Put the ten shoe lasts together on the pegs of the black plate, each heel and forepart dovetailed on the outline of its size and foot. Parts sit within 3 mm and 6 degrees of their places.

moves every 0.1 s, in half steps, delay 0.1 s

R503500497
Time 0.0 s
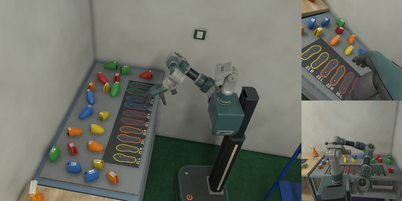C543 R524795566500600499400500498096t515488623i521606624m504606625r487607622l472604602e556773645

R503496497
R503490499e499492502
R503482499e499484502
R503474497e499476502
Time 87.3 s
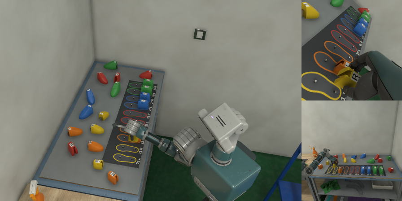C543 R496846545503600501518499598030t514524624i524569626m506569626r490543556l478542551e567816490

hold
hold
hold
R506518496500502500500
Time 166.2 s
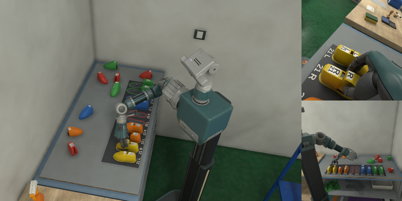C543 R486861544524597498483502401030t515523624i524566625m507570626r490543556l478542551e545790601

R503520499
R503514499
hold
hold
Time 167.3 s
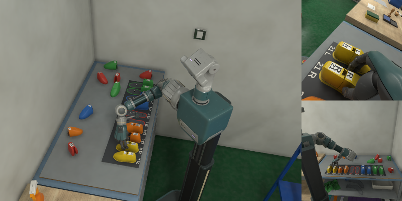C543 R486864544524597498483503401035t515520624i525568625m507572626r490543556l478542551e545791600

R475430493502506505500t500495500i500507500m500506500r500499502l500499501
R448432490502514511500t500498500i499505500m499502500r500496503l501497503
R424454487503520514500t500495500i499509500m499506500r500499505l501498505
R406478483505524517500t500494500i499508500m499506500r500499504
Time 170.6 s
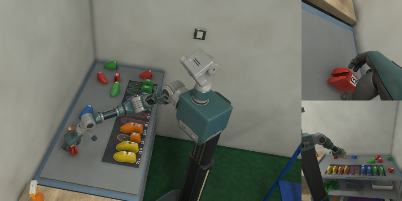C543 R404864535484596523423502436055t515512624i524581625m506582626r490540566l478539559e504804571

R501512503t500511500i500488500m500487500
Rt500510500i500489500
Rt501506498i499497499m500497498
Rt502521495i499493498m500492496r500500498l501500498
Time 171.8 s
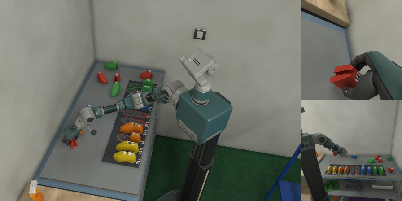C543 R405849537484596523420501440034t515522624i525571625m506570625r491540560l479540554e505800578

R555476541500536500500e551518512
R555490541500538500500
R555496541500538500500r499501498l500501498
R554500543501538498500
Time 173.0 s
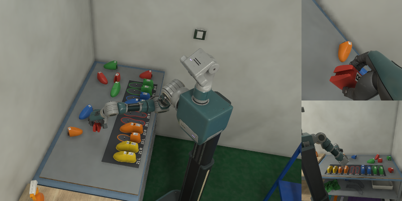C543 R441843565506596527402501519034t515522624i525571625m506569625r490543556l478542551e538811579

R554498543501536498500e534506495
R554498545501538498500e532504495
R552498544500538500500e531506490
R552500544500536500500
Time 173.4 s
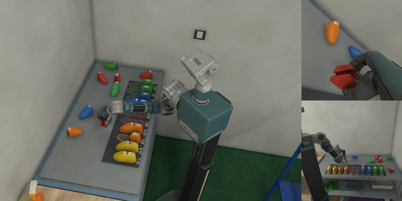C543 R453843575513596525411500545034t515522624i525571625m506569625r490543556l478542551e546813577

R554498543501536498500
R554498543501538498500
R554500545503538499500
R554500545503536499500
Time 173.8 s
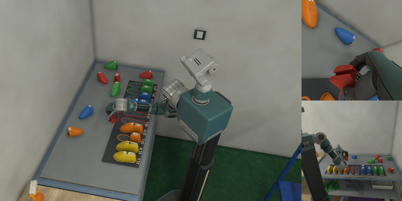C543 R465842585519596520427500569034t515522624i525571625m506569625r490543556l478542551e554814574

R554498545500536500500e522500493
R554498545500536500500e519500494
R554498545501538498500e518502492
R554500543501538498500e514502490
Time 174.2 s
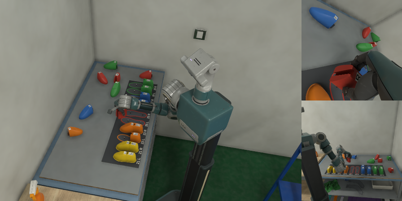C543 R477842595524596515449500586034t515522624i525571625m506569625r490543556l478542551e559815571

R552498544503536499500
R554498545503536499500
R556498546500538500500
R556502544500538500500
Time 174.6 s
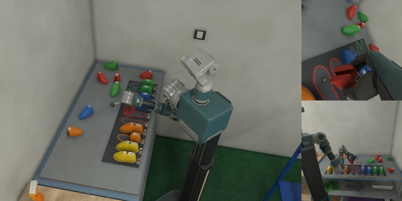C543 R489842604528596508475499597034t515522624i525571625m506569625r490543556l478542551e563815569

R554504543501536498500
R554508545501536498500e506498500
R553518543501536498500e506498500
R545544535503530499500
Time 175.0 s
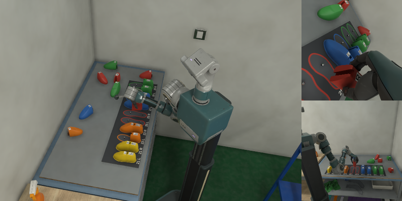C543 R501843614529596500503499600034t515522624i525571625m506569625r490543556l478542551e565816567

R533568527502522501500
R519570513500512500500t505536487i496480494m500483494
R506554502
R499528497
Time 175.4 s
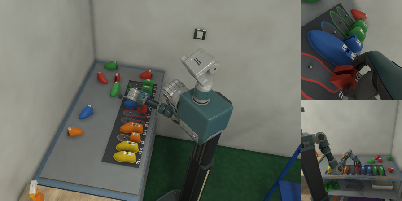C543 R509856620529596495520499598034t516522624i524571625m506569625r490543556l478542551e566817563

R499508497502500501500
hold
hold
hold
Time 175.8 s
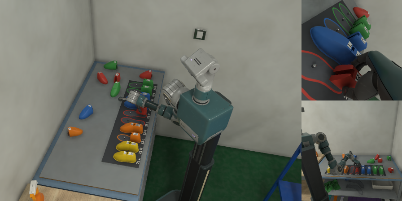C543 R509860620529596496520498598034t517522624i523571625m507569626r490543556l478542551e566817562

hold
hold
R499498497
hold
Rt503535487i498480494m499484494
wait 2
R499502496499496497500
R500506494498494495500
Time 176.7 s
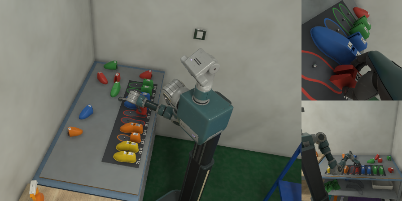C543 R509860620529596496520498598034t516522624i524571625m506569626r490543556l478542551e566817562

R500510494499496496500
R501512496
R501514496
R501514496t502535487
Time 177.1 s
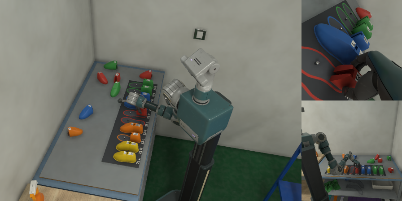C543 R509862620531595496517499598034t516522624i524571625m506569626r490543556l478542551e566817562

R499510497
R501506498
R501502498
hold
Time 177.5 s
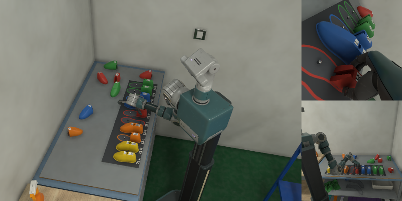C543 R509865620531595496517499598034t515522624i524571625m506569626r490543556l478542551e566818561

hold
Rt501519496i498490498m500491498
Rt501500500i500499500m500499500
R501498498t500499500i500501500m500501500
R501494498t500499500i500502500m500502500
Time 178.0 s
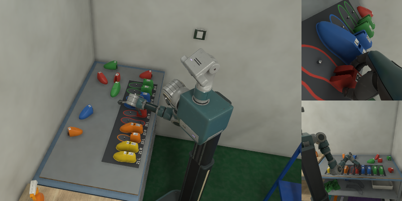C543 R509865620531595496518499598036t515519625i524572626m506569626r490543556l478542551e566818561

R501470498t500500499i500503500m500503500e501494515
R497442497500498500500t500499500i500503500m500503500
R475428497499492502500t500495500i500506500m500507500r500498504l500499503
R450428497501486504500t500498500i500502500m500504499
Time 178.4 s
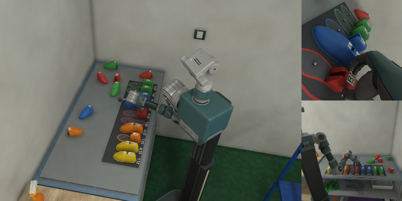C543 R508857619531595496516499599041t515518624i524575626m506573626r490543556l478542551e566817563

R422450497500478506500t500494500i500507500m500508499r500498507l501498506
R403474497499474508500t500494500i500506500m500507500r500500504l500499503
R397490496500472511500r500500504e444496526
R398496495500470511500l500500502e446494525
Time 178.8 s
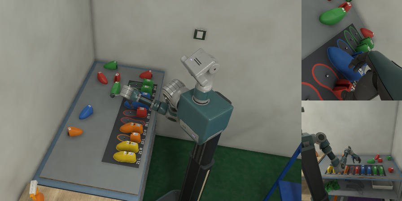C543 R490848620526596500500500600055t515512624i524582626m506582625r490541562l478540556e557816569

R398498495498470510500r500500502e446492521
R397498496498470512500r500500502e443492517
R399498497498470512500l500500502e443490517
R399500497498470512500r500499501e443488517
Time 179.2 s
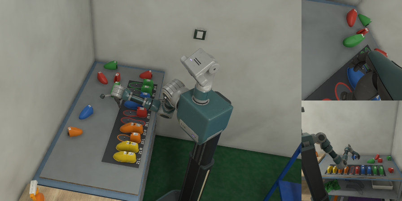C543 R467848620519598504477500597058t515510624i524583626m506583626r490541565l478540558e546815574

R399500497496472511500r500499501e439484516
R399500497496470511500l501499501
R398498499496470511500
R398498499497470509500
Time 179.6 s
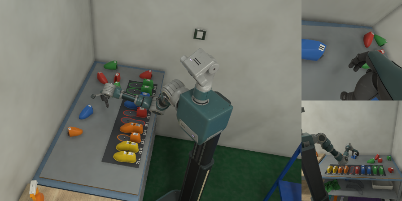C543 R444848620511599504456501590058t515510624i524584626m506583626r490540566l479539560e533811577

R398502499495470509500
R403508499494472511500
R426516499497480509500
R454520498498486506500
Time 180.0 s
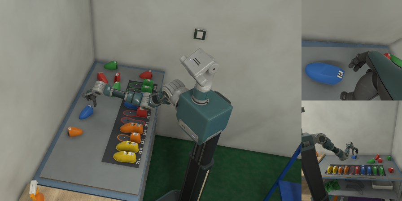C543 R421850620504600502438501578058t515510624i524584626m506583626r490540566l479539560e518806579

R481514499
R498504499499498502500
hold
hold
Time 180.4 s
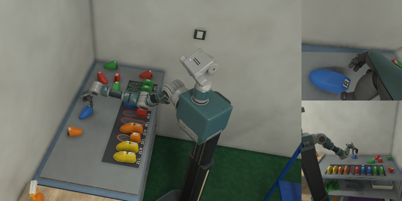C543 R417852620503600501434501575058t515510624i524584626m506583626r490540566l479539560e513804579

R503498499
hold
R503510499
R504528499
R504542499
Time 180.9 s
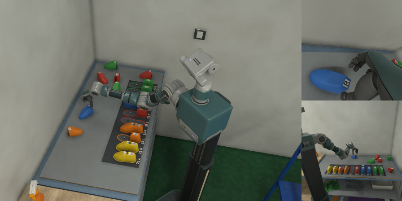C543 R417853620503600501434501575058t515510624i524584626m506583626r490540566l479539560e513804578

R502548501
R502542501t500506500i500495500m500494500
R503530499t500512500i500489500m500488500
R503516497t500512500i500488500m501487500
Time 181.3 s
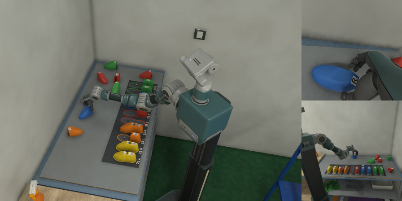C543 R417863621503600501434501575057t515511624i524583626m506582626r490540566l479539560e512805576

Rt500511500i500488500m501487500
Rt501504499i499498499m500497498
R504500499t502518496i498493498m499492496r500500497l500501498
Rt503532490i498487496m499487494l501500497
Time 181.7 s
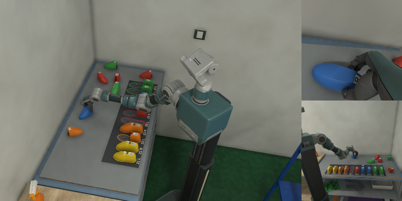C543 R417865620503600501434501575040t515517625i524573626m507572627r490540566l479539560e512805576

Rt503534489i498484496m499485494r500500497
R503496499t503535489i498481496m500482494r500500497l501500497
R503480499r500500497
R503458499r500500497l500500497
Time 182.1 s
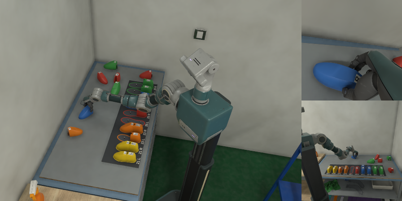C543 R417865620503600501434501575037t516520624i523573625m506572625r490540563l479539557e512805576

R502426501t502535488i499482495r500500497l500500498
R508402503499500502500
R529402513499506502500m499483494r500501497l500501498
R557422525499514502500e537496526
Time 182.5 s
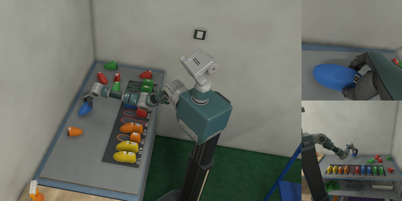C543 R417852621502600501434501575037t515520624i524572626m507572625r491540559l479539554e514804579

R581452536497522501500e552506521
R593476542497528503500e558514510
R599492545497530503500t504535488r499501499l500501499
R598496546499530504500
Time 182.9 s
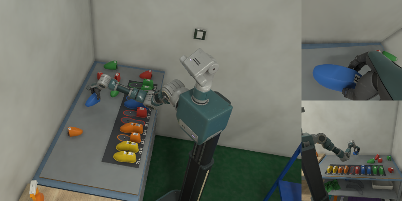C543 R433840628500600500447500585037t514520624i524572626m506572625r491541557l479540552e525806582

R599498545499528502500
R597500544499528502500r500502499l500501499
R597500544499528502500
R596500546499528502500e550504497
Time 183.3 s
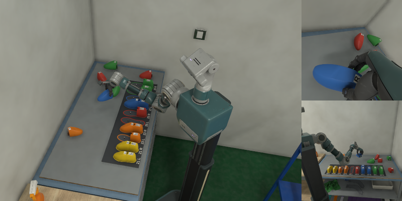C543 R454840638497600499466500594037t515520624i524572626m506572625r490542556l478541551e539810581

R597498544499530504500e548502498
R599498545499530504500
R597498544499528502500
R595500543501528503500
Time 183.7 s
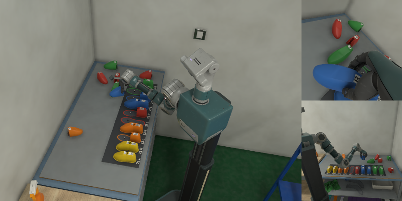C543 R475840648494600499488500599037t515520624i524572626m506572625r490543556l478542551e550811579

R595504543501528503500
R591508542501528503500
R569516532501522503500
R543522518500514500500
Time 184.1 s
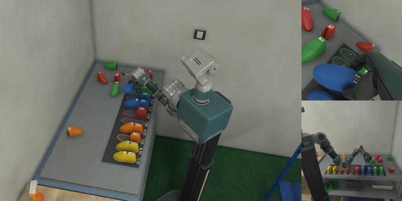C543 R496841657492600501509500600037t515520624i524572626m506572625r490543556l478542551e558812576

R519516505500506500500
R504504499
hold
hold
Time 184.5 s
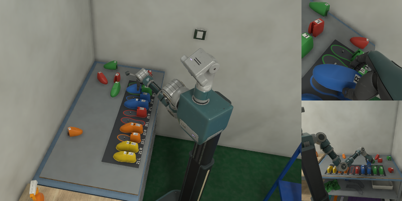C543 R502844660492600501515500599037t515520624i524572626m506572625r490543556l478542551e560813575

R499502497500502500500
R499506497e495496507
R497508497e498496506
R499510497500500500500
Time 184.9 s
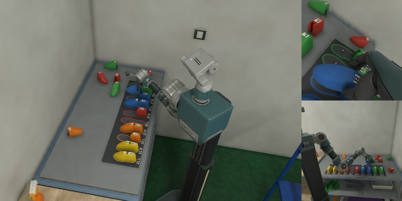C543 R502846660492600501516500599037t515520624i524572626m506572625r490543556l478542551e560813575

R499514497
R499514496
R499508496
hold
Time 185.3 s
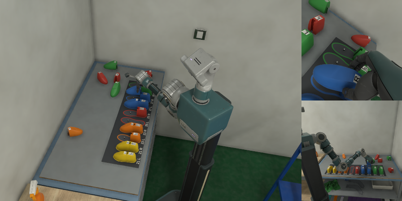C543 R502849660492600501516500599037t515520624i524572626m506572625r490543556l478542551e560813574

hold
R501514496
R501528496
R503536497
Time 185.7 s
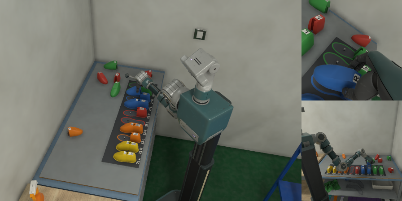C543 R502850660492600501516500599037t515520624i524572626m506572625r490543556l478542551e559813574

R501538496
R501538496
R501536496
R501532496
